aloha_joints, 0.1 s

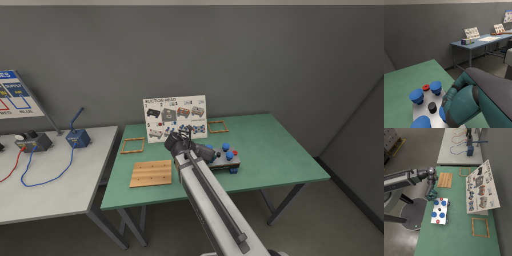R joints -22 92 33 -56 -109 159, 560 8 1014, 52 -50 -70, -68 -74 2, 0, tips 24 48 82, 18 51 119, 6 38 91, -9 32 82, -20 34 76. Torso joints 622. Base. Camera 39 164 1612, 77 -7 -63, -9 -100 0
[-0.391, 1.607, 0.033, -0.971, -1.910, 2.778, 0.00, 0.024, 0.048, 0.082, 0.018, 0.051, 0.119, 0.006, 0.038, 0.091, -0.009, 0.032, 0.082, -0.020, 0.034, 0.076, 0.622, 0.000, 0.000, 0.000]

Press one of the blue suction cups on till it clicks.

[-0.388, 1.609, 0.034, -0.962, -1.911, 2.772, 0.00, 0.023, 0.046, 0.081, 0.018, 0.048, 0.118, 0.006, 0.036, 0.087, -0.009, 0.032, 0.080, -0.020, 0.032, 0.072, 0.622, 0.000, 0.000, 0.000]
